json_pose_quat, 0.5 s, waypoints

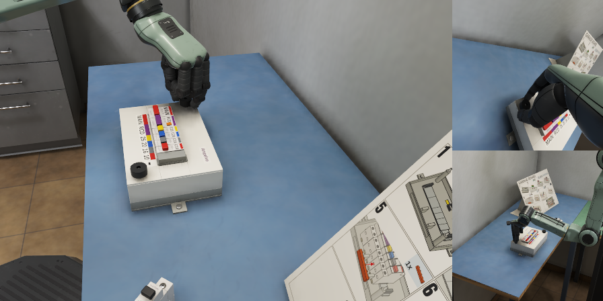R 350 -369 81, 0 0 -100, -12 -99 0, 15, tips 21 31 149, 21 78 150, 8 53 85, -14 50 75. Base. Camera -196 -732 451, 71 35 -61, 46 -89 3
{"arm": {"position": [0.350, -0.369, 0.081], "rotation": [0.000, 0.998, -0.059, 0.000], "gripper": 0.015, "thumb": [0.021, 0.031, 0.149], "index": [0.021, 0.078, 0.150], "middle": [0.008, 0.053, 0.085], "ring": [-0.014, 0.050, 0.075]}, "base": [0.000, 0.000, 0.000]}

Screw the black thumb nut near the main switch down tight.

{"arm": {"position": [0.350, -0.370, 0.080], "gripper": 0.000, "thumb": [0.004, 0.043, 0.148], "index": [0.038, 0.067, 0.149]}, "base": [0.000, 0.000, -0.001]}
